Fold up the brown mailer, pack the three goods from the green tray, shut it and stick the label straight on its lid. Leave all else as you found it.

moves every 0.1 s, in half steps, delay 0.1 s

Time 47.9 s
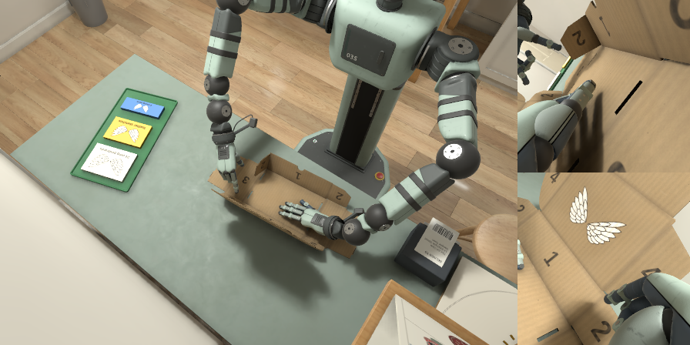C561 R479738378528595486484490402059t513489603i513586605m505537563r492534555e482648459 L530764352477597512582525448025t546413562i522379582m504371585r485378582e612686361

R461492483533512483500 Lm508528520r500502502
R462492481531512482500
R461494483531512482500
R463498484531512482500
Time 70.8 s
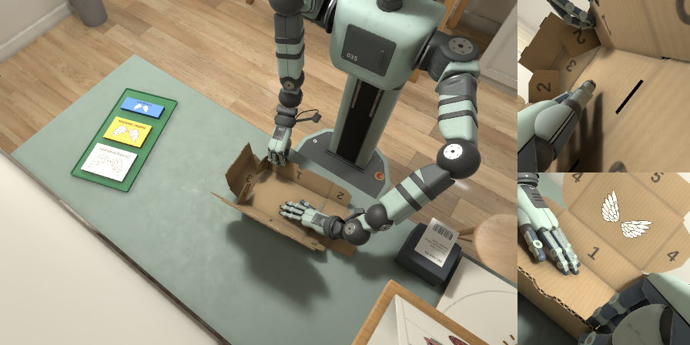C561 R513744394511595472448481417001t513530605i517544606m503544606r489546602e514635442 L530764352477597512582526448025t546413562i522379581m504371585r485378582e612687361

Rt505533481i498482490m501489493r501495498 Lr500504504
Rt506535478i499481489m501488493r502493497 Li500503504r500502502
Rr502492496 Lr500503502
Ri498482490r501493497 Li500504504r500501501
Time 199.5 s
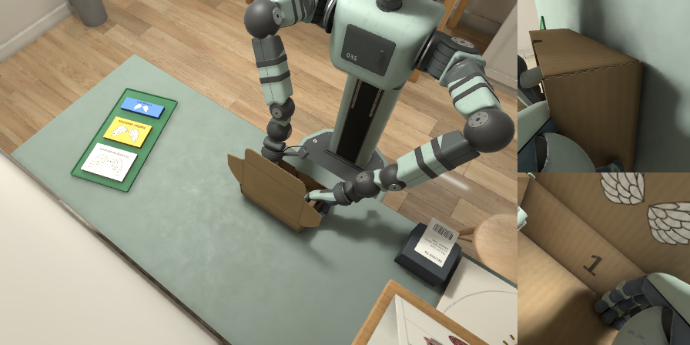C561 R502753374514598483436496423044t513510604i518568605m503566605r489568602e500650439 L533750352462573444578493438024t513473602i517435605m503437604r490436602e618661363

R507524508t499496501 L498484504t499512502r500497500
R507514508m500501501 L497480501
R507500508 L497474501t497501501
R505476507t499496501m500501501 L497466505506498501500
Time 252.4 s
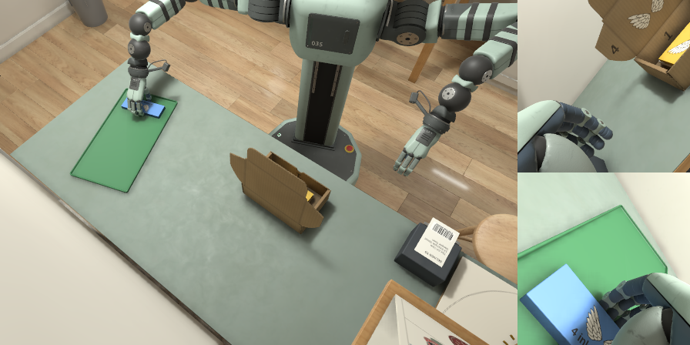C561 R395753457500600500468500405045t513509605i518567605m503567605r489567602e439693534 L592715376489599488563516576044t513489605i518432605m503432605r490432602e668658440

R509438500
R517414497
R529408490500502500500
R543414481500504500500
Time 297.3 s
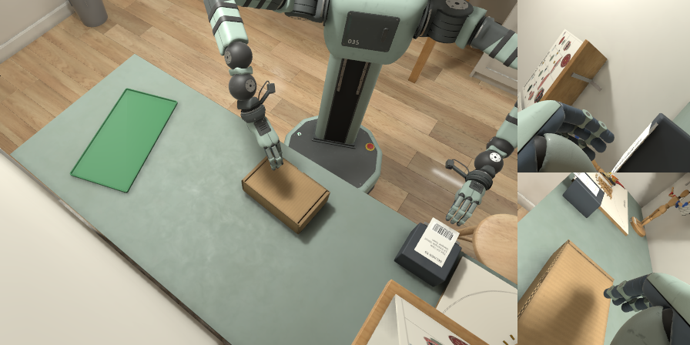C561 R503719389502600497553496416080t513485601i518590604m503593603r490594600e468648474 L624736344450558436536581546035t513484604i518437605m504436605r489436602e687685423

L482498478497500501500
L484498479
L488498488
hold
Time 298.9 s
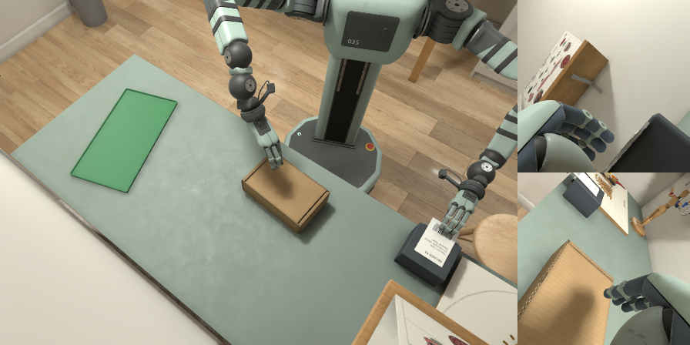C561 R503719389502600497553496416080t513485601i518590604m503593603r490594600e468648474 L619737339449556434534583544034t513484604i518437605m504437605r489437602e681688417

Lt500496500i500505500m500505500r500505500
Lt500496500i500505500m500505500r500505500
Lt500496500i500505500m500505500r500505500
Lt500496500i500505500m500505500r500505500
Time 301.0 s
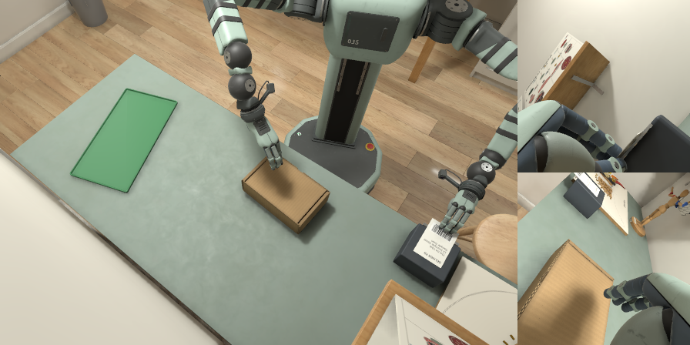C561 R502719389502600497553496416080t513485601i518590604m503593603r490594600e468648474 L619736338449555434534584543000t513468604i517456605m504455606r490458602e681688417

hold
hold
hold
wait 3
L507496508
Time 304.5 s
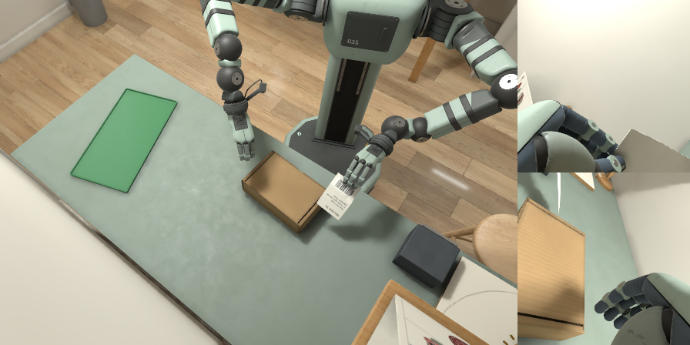C561 R488719391501600497523497403042t513513604i517565605m503569605r490570602e465650481 L551715364449561440540579547000t514466604i518457605m504457605r489460601e650674402

R503498504 L396498534500502500500e414522489
L394500534e411526494
L394498534500502500500
L404498533500504500500
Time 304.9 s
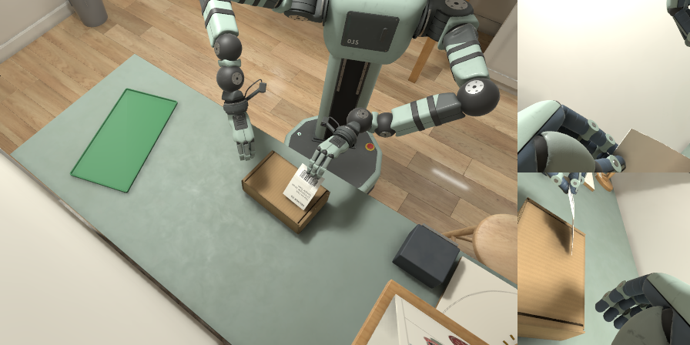C561 R488719392501600497523497403045t513510604i518568605m503568605r490570602e465650481 L528715371449562440541579546000t514466604i518457605m504457605r489460601e630677399

L443498521
L483498507
L504498502
hold
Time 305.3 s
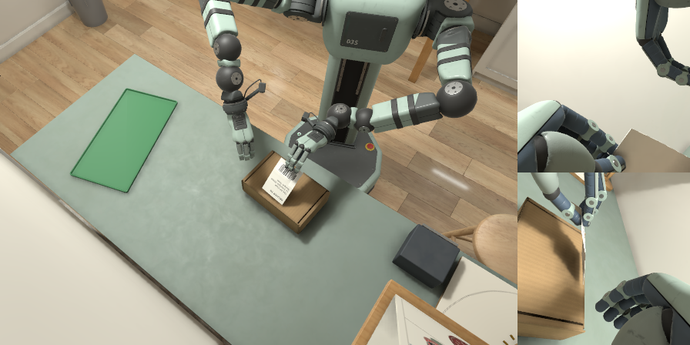C561 R487719392501600497523497403046t513510604i518568605m503568605r490570602e465650481 L517715375448562441541579546000t514466604i518457605m504457605r489460601e620680401

hold
hold
R500500500
hold
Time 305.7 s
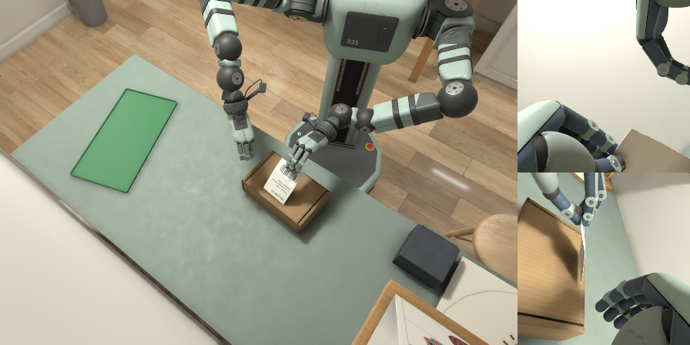C561 R487719392501600497523497403046t513510604i518568605m503568605r490570602e465650481 L518715375448562441541579546000t514466604i518457605m504457605r489460601e620680401

hold
R504498502
hold
Lt500491496i499506498m500501499r501501500
L501498503498498499500
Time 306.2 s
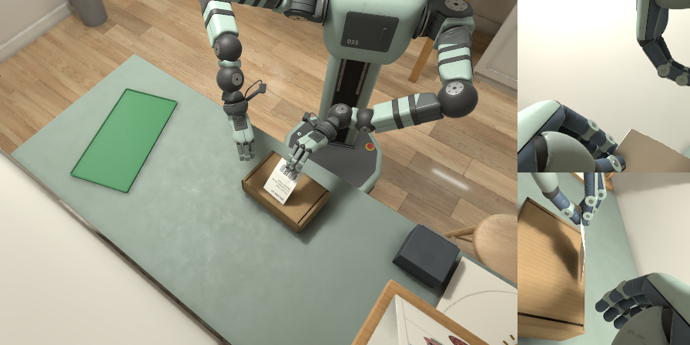C561 R488719391501600497523497403046t513510604i518568605m503568605r490570602e465650481 L518715375448562441541579546000t514466604i518457605m504457605r489460601e620680401

L497498505495498493500
L494498508492498489500
L494498508490498488500
L496502509491498491500
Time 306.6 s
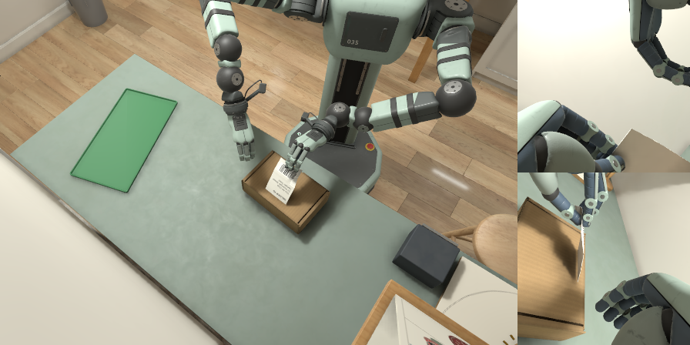C561 R488719391501600497523497403046t513510604i518568605m503568605r490570602e465650481 L517715375451562438544578544000t513465603i517457605m504456605r490460601e618680401

L500506504
L503510504
L504510502
R512504488499494502500 L506512505
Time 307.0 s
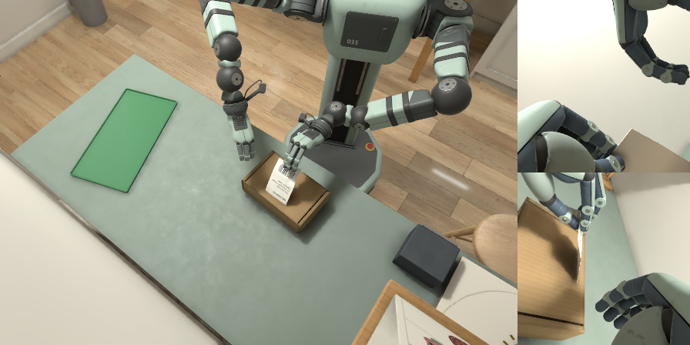C561 R487719391501600497523497403046t513510604i518568605m503568605r490570602e465650481 L516716376454561436547578541000t513466603i517457605m504457605r490460601e615679401

R530514466501482503500 L513518513
R544522448502472501500 L518522518e492502503
R549524442502470501500 L516526517
R548524443502470501500 L514530516
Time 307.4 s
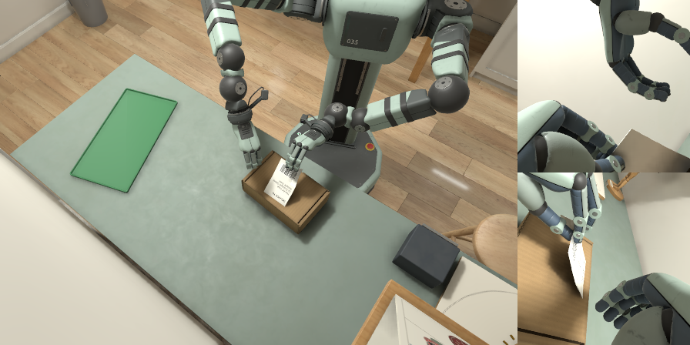C561 R492722385501600498535498406046t513510604i518568605m503568605r490570602e468649472 L518720378454561435547578541000t513465603i517457605m504456605r490460601e614678402

R544524446502470501500 L513530515
R543526450502472501500 L511532514
R543528454502478501500 L510534512
R541534462500488500500 L510534512499502502500
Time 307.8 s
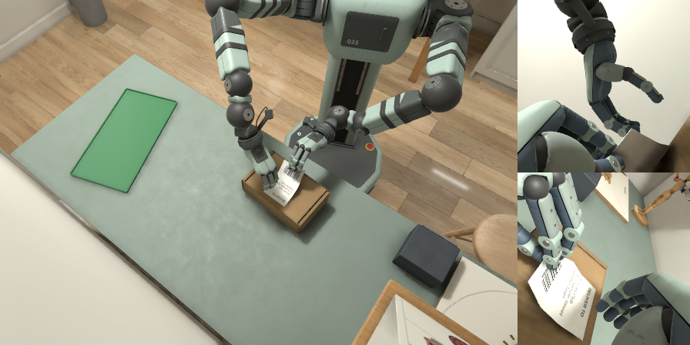C561 R501728372500600500554500416046t513510604i518568605m503568605r490570602e476652456 L520727381454561436547578541000t513466603i517457605m504457605r490460601e609678403

R538538472500496500500 L510536512
R526536484 L506528510i500507497m500502500
R512528493 L504514506
R504516500
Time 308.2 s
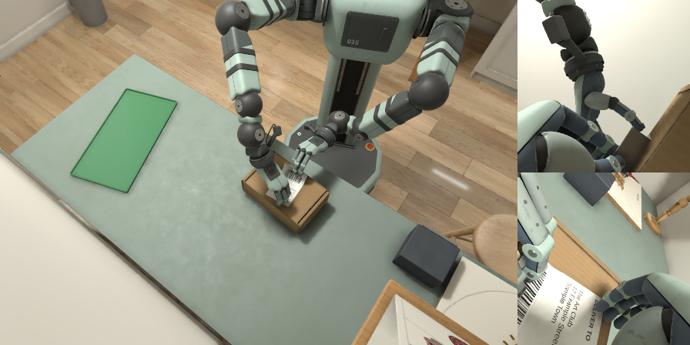C561 R508736365500600501559501419046t513510604i518568605m503568605r490570602e482657447 L522735382453561436547579541000t513466603i517457605m504457605r490460602e603679406

R501506503
Ri500501500
hold
Rm500501500
R501502503
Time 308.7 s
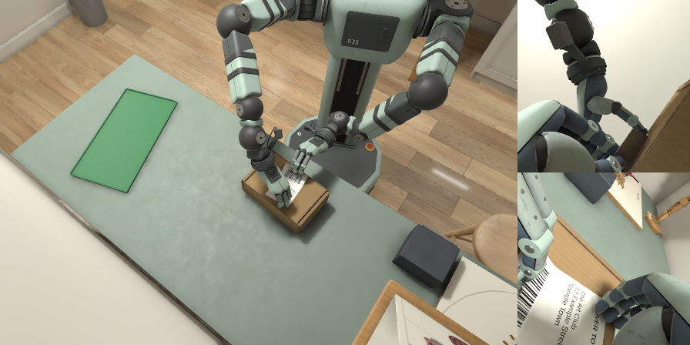C561 R508737365500600500559500419045t513510604i518568605m503568605r490570602e482658447 L522735382453561436547579541000t513466603i518457605m504457605r490460602e602679406

R501496503m500502501
R500488504i500502501
R500478504i500501500m500501500 L503496504
R501476503m500499500 L504492502498502499500
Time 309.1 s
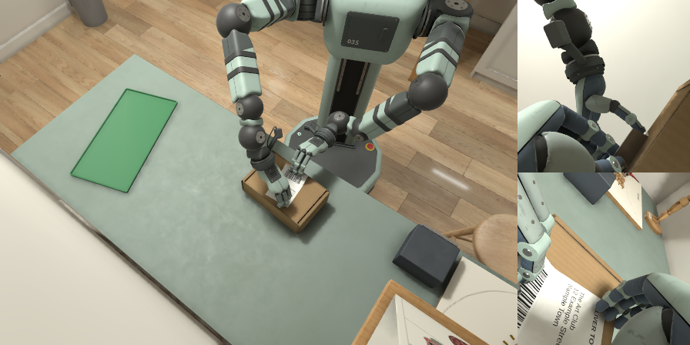C561 R508736365500600500559500419047t513510604i518569606m503570606r490570602e482657447 L522735382453561436547579541000t513466603i518457605m504457605r490460602e602679406

R503480504i500499500 L506488501500506500500
R504486502 L509488500500510500500
L512492499500512500500e523496489
L513496497500512500500
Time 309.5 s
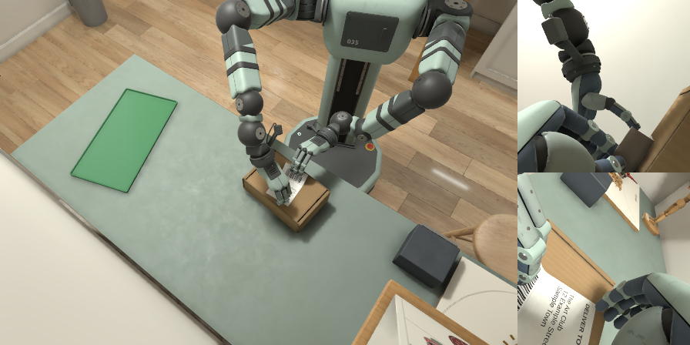C561 R508733365500600500559500419046t513510604i518569606m503569606r490570602e482655448 L522733382450561438549578538000t514466603i518457605m504458605r490460602e604677405

L511500496500514500500
L508504497500512500500
L505506498
L504506502
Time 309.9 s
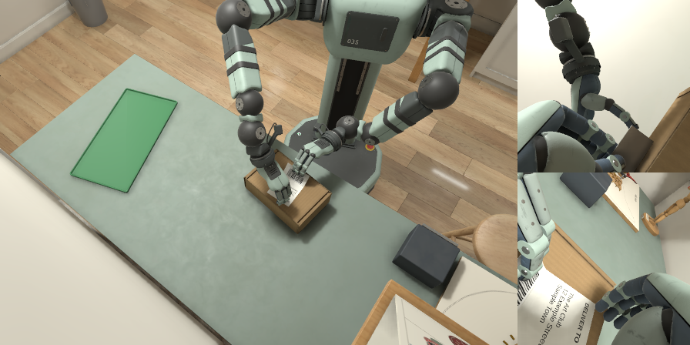C561 R508733365500600500559500419046t513510604i518569606m503569606r490570602e482655448 L524734381445561443552578534000t514465603i518456605m504458605r490460601e607676404

Lt499492498i499508497
L502502501
hold
hold
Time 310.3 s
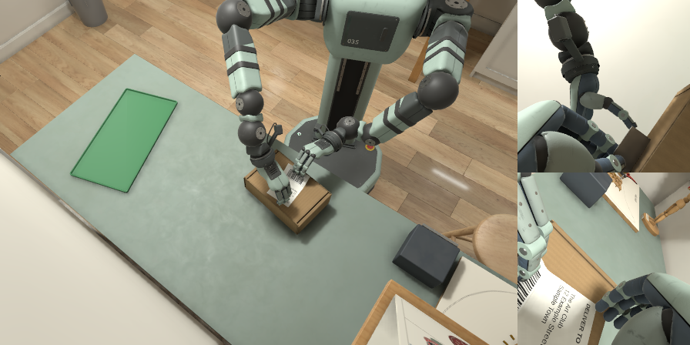C561 R508733365500600500559500419046t513510604i518569606m503569606r490570602e482655448 L524734381445561443552578534000t514465604i517456606m504457605r490460601e607676404

hold
hold
R504498502
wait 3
R489496530504500504500e488494514
R478496558509502509500e478482531
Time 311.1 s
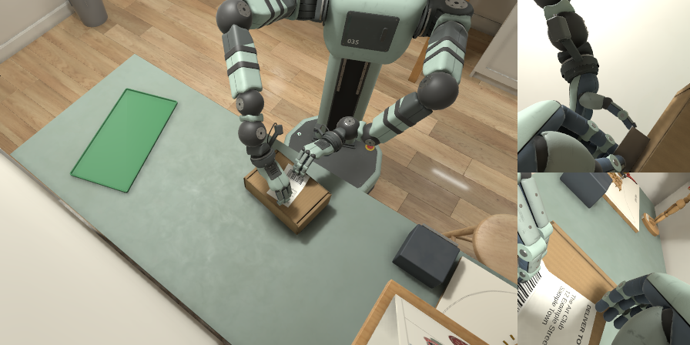C561 R508733365500600500559500419046t513510604i518569606m503569606r490570602e483655448 L524734381445561443552578534000t514465604i517456606m504457605r490460601e607676404

R472494571511502510500e475478537
R471496568512502508500 Lt499491497i500510497
R473500565512502508500
R478506558510502507500
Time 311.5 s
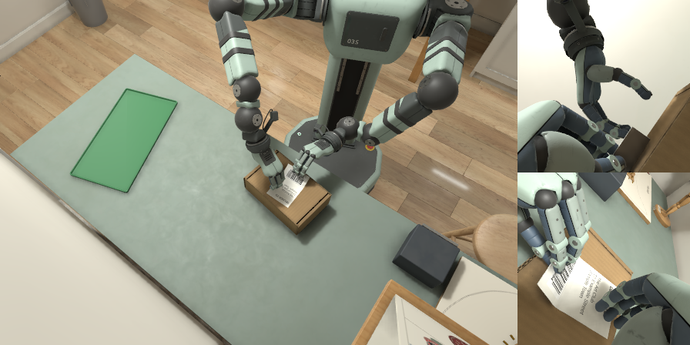C561 R503732378494600508557510419046t513510604i518569606m503569606r490570602e477651456 L524734381445561443552578534000t513466604i518456606m504457605r490460601e607676404

R487514536506502505500 Lt498490496i498508497m500504498
R495522515
R500522504
R502514501
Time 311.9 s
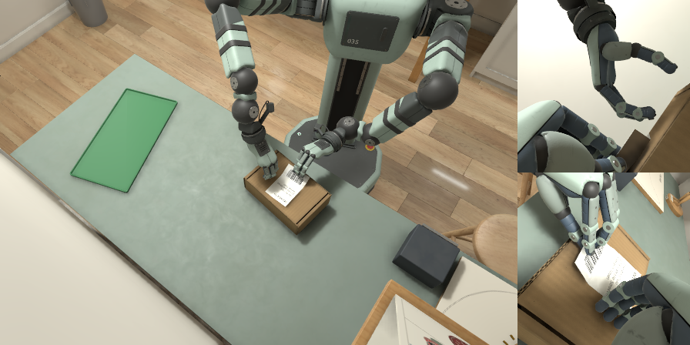C561 R499735387491599513556516419046t513510604i518569606m503569606r490570602e475649460 L524734381445561443552578534000t513467604i518458605m503458605r490460601e607677404

R504508502
R504512502m500501500
hold
Ri500502500
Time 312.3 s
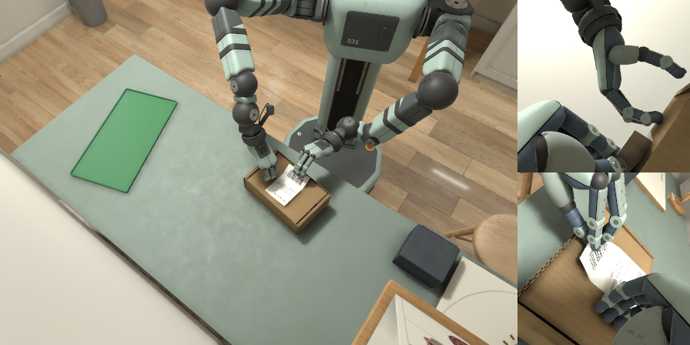C561 R500737387491599512556515418045t513510604i518567605m503567605r490570602e475650459 L524734381445561443552578534000t513467604i517459605m503458605r490460602e607677404

Ri500503500
Rm500503500
R500508504i500504500 Lt500486494m500504498
Rm500504501 L501496498t502479490i499511495m501506497r500502499
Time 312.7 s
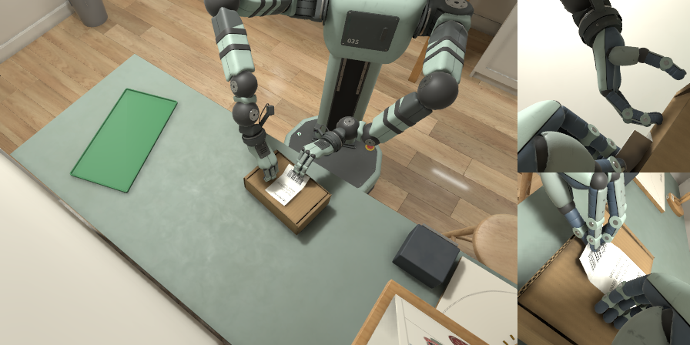C561 R500737386491599512556515418044t513510604i517567605m503567605r490570602e475651459 L524734381445561443552578534000t512467604i517459605m503458605r490460602e607677404

Ri500504500 L499492497502500501500t502478490
R501508503i501504500 L498488495i499513494m501507496
L498490495502500501500t502477490
Ri501505500 L496490494504498502500
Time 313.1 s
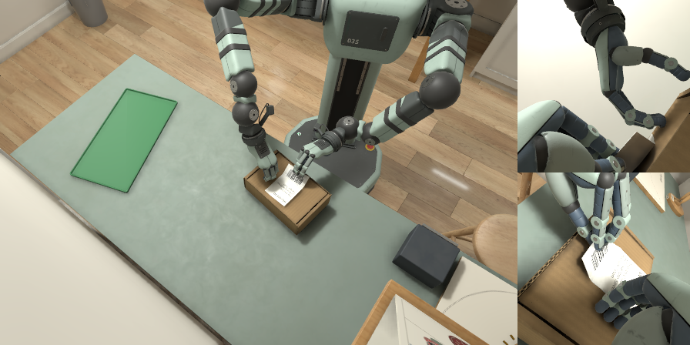C561 R500737387491599512556514418045t513510604i518567605m503568605r490570602e475651459 L523733381445561443552578535000t513467604i517459605m505459605r490461601e608676404

Rm500504501 L496492494
L496492494
Ri500504501 L496492494502500501500t501479490i498513494m499509495r501502499
Rm500504502 L498490495504500502500r500501500
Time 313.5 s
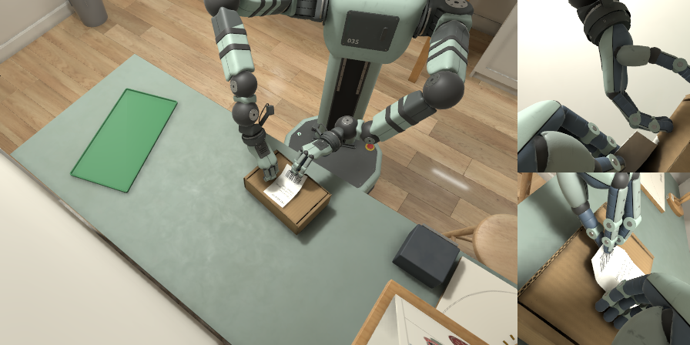C561 R500737387491599512556514418046t513510604i518568605m503568605r490570602e475651459 L522731379445562444551578536000t513465604i518458605m505458605r490461601e610675403

L499490493504498502500
L498492495
Ri499505500 L498492495503500499500
Rm500505501 L498490495504500500500
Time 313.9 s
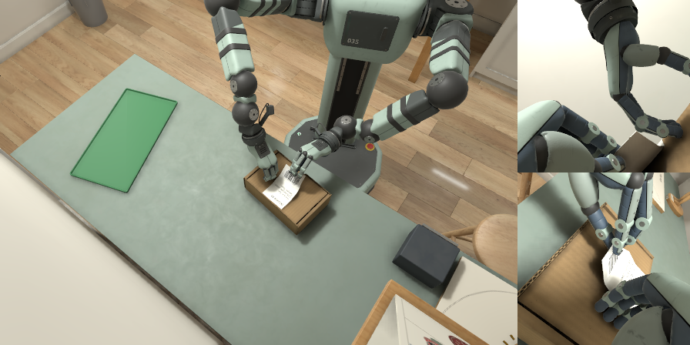C561 R500737387491599512556514418045t513510604i518568606m503568605r490570602e475651459 L521729378445563445550578538000t513465604i519458605m504458605r490462601e612675403

L498488495
L497490496502498501500
L498490495502498501500
L498490495
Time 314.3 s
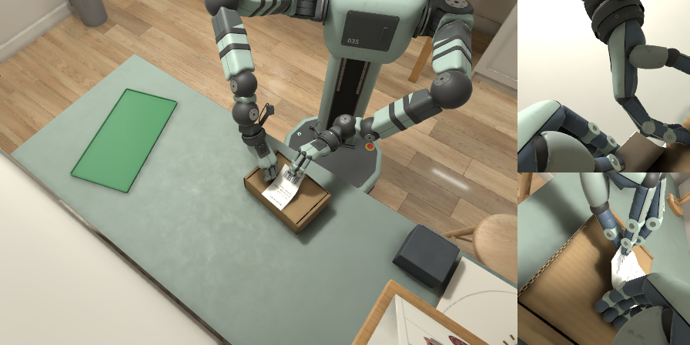C561 R500737387491599512556514418046t513510604i518568605m503568605r490570602e475651459 L520727377445564446550577540000t513465604i519458605m504458605r490462601e614674402

L499490493504500502500
Rm500505501 L498490495
L498490495
L498488495
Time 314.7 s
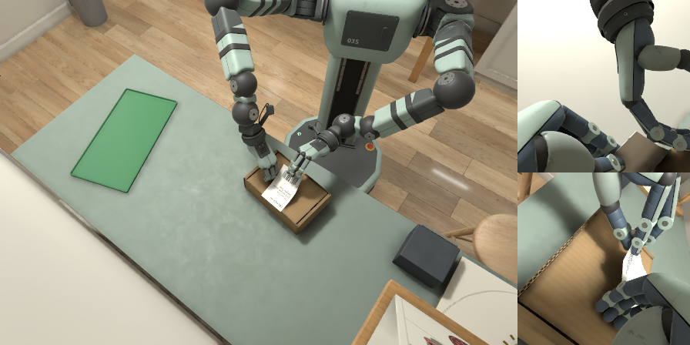C561 R500737387491599512556514418046t513510604i518569605m503568605r490570602e475651459 L519725376445564447549576542000t513465604i519458605m504458605r490462601e615674402

L500488496
L500490496
Rm500506501
Ri500505500
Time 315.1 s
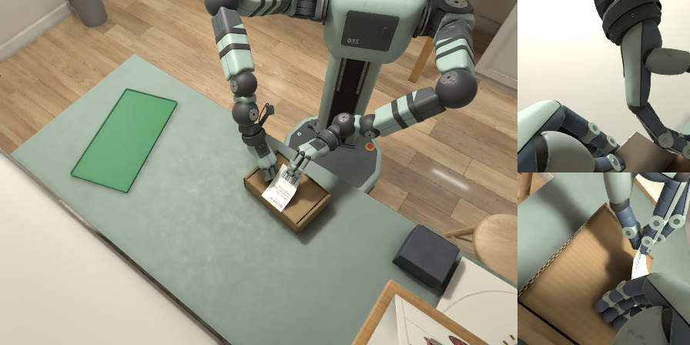C561 R500737387491599512556514418046t513510604i518569605m503568605r490570602e475651459 L518723375445564447549576542000t513465604i519458605m504458605r490462601e616673402

hold
hold
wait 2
Rm501506501 L503500499
Ri500504500 Lt502479490i498512494m500510494r500501500
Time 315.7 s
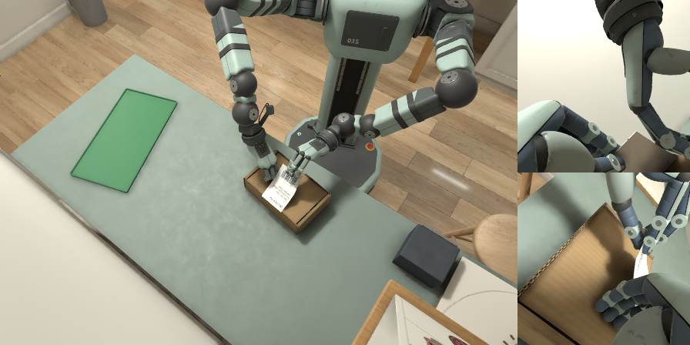C561 R500737387491599512556514418046t513510604i518569605m503569605r490570602e475651459 L518723375445564447549576542000t513465604i519458605m504458605r490462601e616673402

hold
hold
Li501515494m500508496r500495500
Lt503480491
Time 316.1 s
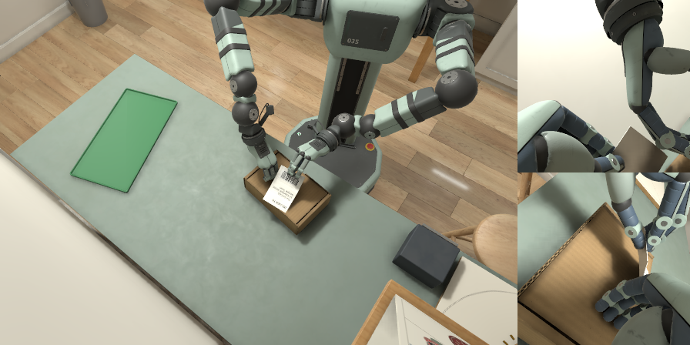C561 R499737387491599512556514418046t513510604i518569605m504569605r490570602e475651459 L518723375445564447549576542000t513465604i514457605m504459604r490463601e616673402

hold
Rm500506502 Lt501480490m502508495r501495500
Li499511495r501495500
Lr501495500
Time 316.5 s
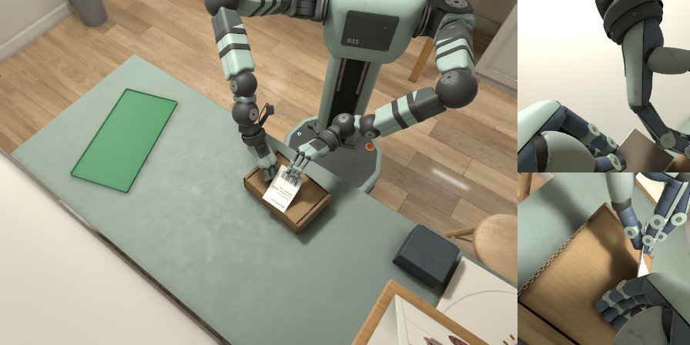C561 R499737387491599512556514418046t513510604i518569605m504568605r490570602e475651459 L518723375445564447549576542000t514466604i518458606m502459605r490456601e616673402

Lr500495500
Rm500507501 L502500501
hold
Ri500503500
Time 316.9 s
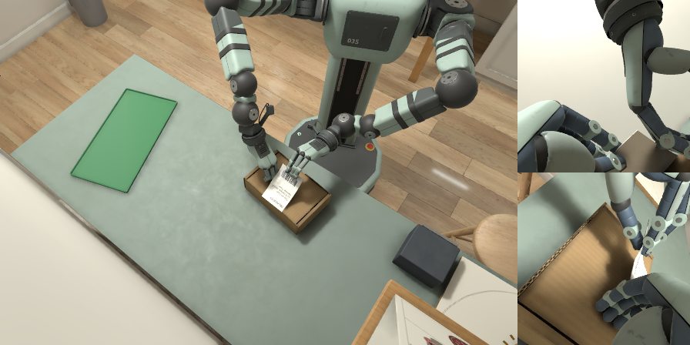C561 R500737387491599511556514418046t513510604i518570605m504568605r490570602e475651459 L518723375445564447549576542000t515466604i521458605m502459605r490451601e616673402

hold
Ri500502500
hold
Rm499507501 L508504502499502502500
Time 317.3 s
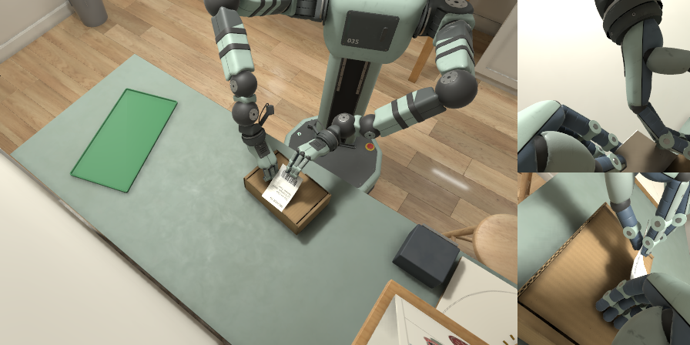C561 R500737387491599512556514418047t513510604i518570605m504568605r490570602e475651459 L518723375445564447549576542000t515466604i521458605m502459605r490451601e616673402

Ri500501500 L513508504496506503500
L516512508496508503500
Ri500501500 L518516509498506504500
L519522512499504502500
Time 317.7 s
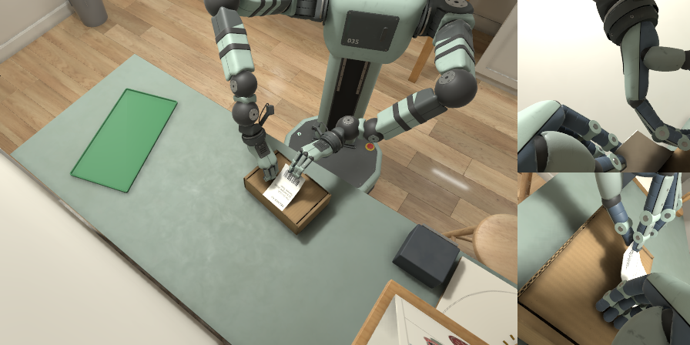C561 R500737387491599512556514418046t513510604i517570605m503568605r490570602e475651459 L521725376442563448549578538000t515466604i521458605m502459605r490451601e616673402

Ri500501500 L518526513497504501500e496520498
Rm500508501 L516526512
L516526512
Ri500500501 L513524511
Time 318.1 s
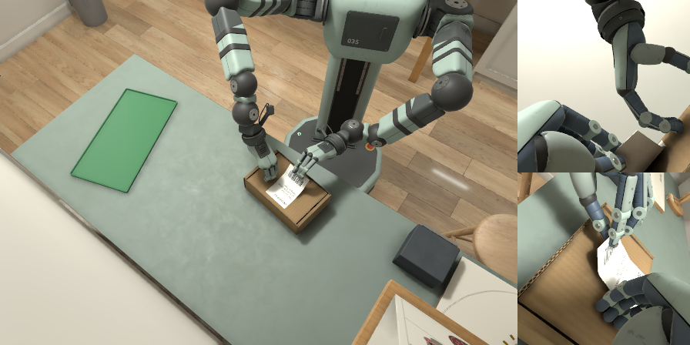C561 R500737387491599512556514418046t513510604i517570605m503568605r490570602e475651459 L524731378440562448550579537000t515466604i521458605m502459605r490451601e615676402

L509520509
L508512506
Rm500506502 L506508505
hold
